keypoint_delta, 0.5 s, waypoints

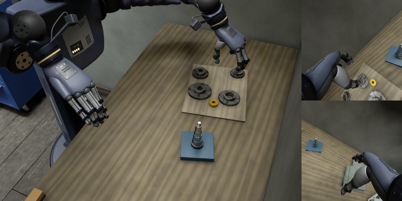R -188 534 508, 0 100 0, 80 0 -60, 96, tips 15 -12 123, 21 106 124, 4 106 125, -13 107 122, -28 104 102. L 227 658 795, 0 100 0, -79 0 61, 61, tips 15 -9 124, 24 -84 125, 6 -85 125, -10 -40 66, -21 -39 60. Base. Camera 1683, -4 72 70, 100 5 0

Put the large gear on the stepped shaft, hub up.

R500500500 L542657544504500499496500502t500499500i500500500m500501500r500499500l500499500 B500500500
